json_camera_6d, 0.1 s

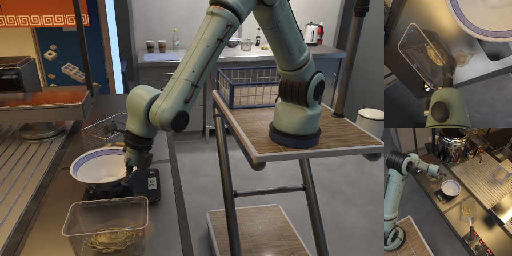R -158 133 711, -30 93 20, 28 -12 95, 40. Camera 547, -1 -91 -42
{"arm": {"position": [-0.158, 0.133, 0.711], "rotation": [-0.913, -0.344, 0.222, 0.275, -0.115, 0.954], "gripper": 0.040}}

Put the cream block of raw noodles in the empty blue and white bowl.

{"arm": {"position": [-0.167, 0.150, 0.670], "rotation": [-0.919, -0.332, 0.213, 0.260, -0.102, 0.960], "gripper": 0.040}}
